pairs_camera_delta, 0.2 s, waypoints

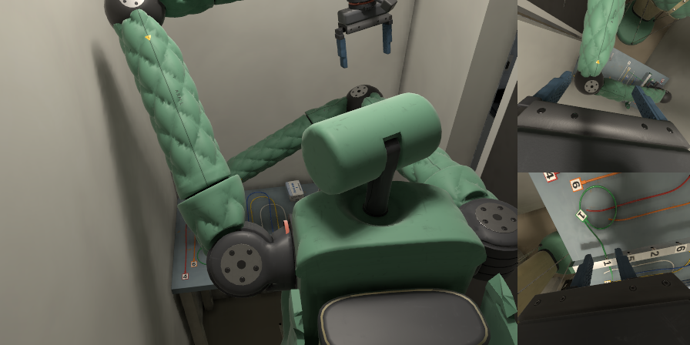R -115 188 1424, 6 77 64, -10 -63 77, 40. L 269 -294 1034, 20 81 55, -93 34 -15, 110. Camera 1188, -6 -77 -64

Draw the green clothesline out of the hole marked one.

R: position x=+1 y=+9 z=+6 | L: position x=+0 y=+0 z=+0
